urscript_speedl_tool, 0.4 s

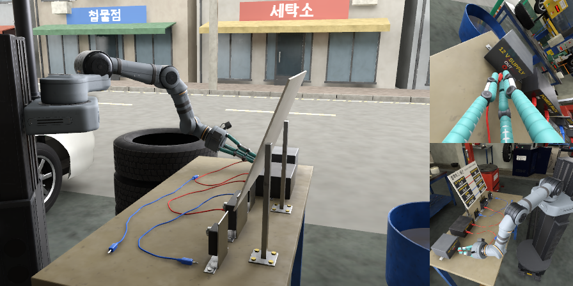R 155 414 1491, 87 41 -27, 39 -91 -12, 14. Base. Camera 461, 0 23 97, 100 -1 0

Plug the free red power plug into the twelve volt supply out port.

speedl(in_tool([0.000, 0.025, 0.049, 0.11, -0.04, 0.01]), a=5)
rq_move(254)
set_base([0.000, 0.000, 0.000])
